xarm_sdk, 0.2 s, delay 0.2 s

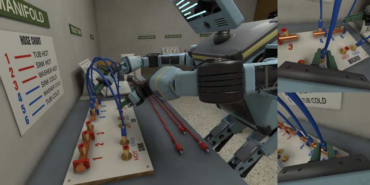R 770 -227 114, 62 54 -57, 64 -77 -2, 19. L 629 -33 93, 72 -40 -57, -49 -87 -1, 19. Base. Camera 649 643 380, -15 -94 -32, -98 18 -4
right.set_servo_cartesian([769.9, -227.3, 114.1, -178.4, -55.2, 38.7])
right.set_gripper_position(148)
left.set_servo_cartesian([628.8, -33.1, 92.9, -179.2, -55.3, -30.0])
left.set_gripper_position(148)
base.move(0.0, 0.0, 0.0)

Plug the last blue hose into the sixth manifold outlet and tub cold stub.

right.set_servo_cartesian([770.1, -227.4, 93.1, -178.4, -55.2, 38.6])
right.set_gripper_position(2)
left.set_servo_cartesian([628.3, -33.5, 72.1, -179.2, -55.3, -30.1])
left.set_gripper_position(1)
base.move(0.0, 0.1, 0.0)
